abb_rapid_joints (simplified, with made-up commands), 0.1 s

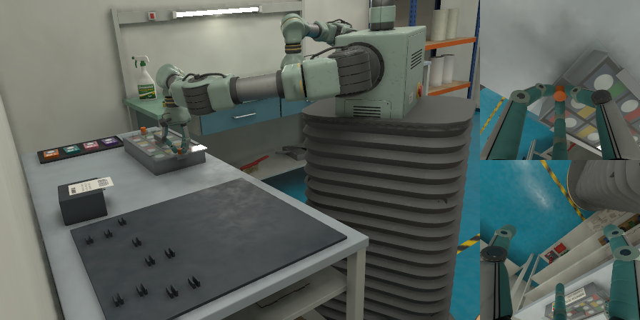R joints 100 48 -82 126 -118 121 134, 385 -204 199, 0 1 -100, 10 100 1, 142, tips 0 -82 147, 71 41 147, -71 41 147. L joints 82 23 -78 62 -140 116 43, 629 188 80, 0 0 -100, 71 70 0, 18, tips 0 17 146, 15 -9 146, -15 -9 147. Torso joints 316. Base. Camera -249 1122 478, 53 -78 -34, -84 -54 -8
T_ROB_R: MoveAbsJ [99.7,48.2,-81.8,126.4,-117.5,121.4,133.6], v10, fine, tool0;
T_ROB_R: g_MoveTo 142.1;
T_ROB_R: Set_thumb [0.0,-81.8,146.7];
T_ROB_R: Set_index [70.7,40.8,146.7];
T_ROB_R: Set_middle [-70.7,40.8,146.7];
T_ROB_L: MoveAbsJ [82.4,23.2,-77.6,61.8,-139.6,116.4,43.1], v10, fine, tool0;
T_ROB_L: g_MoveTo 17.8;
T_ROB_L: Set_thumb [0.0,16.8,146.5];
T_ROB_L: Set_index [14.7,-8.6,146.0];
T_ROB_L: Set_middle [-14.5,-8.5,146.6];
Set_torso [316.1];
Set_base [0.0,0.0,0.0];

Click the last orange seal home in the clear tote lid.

T_ROB_R: MoveAbsJ [99.7,48.2,-81.8,126.5,-117.5,121.4,133.6], v10, fine, tool0;
T_ROB_L: MoveAbsJ [82.6,23.1,-77.6,61.8,-139.7,116.5,43.1], v20, fine, tool0;
T_ROB_L: g_MoveTo 18.1;
T_ROB_L: Set_thumb [0.0,17.9,146.5];
T_ROB_L: Set_index [15.9,-8.6,146.1];
T_ROB_L: Set_middle [-15.4,-9.4,146.6];
